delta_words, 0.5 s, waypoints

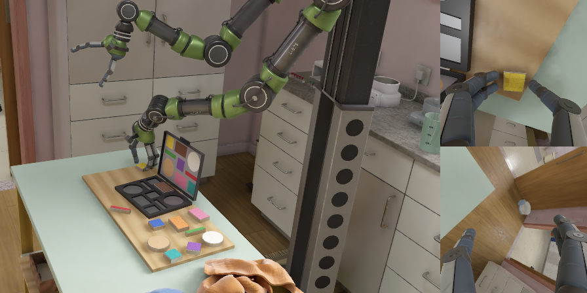R -413 531 1767, -76 64 -14, -65 -75 11, 126, tips 0 -75 146, 12 74 147, -12 74 147. L -202 834 1652, 0 100 0, -77 0 64, 49, tips 0 33 145, 12 -33 147, -12 -33 147. Camera 871, 4 41 91, 100 -9 0

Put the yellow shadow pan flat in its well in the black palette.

R right 0i500500500m500500500 L down 2 tipaway 0 close 17t500491500i500509500m500509500
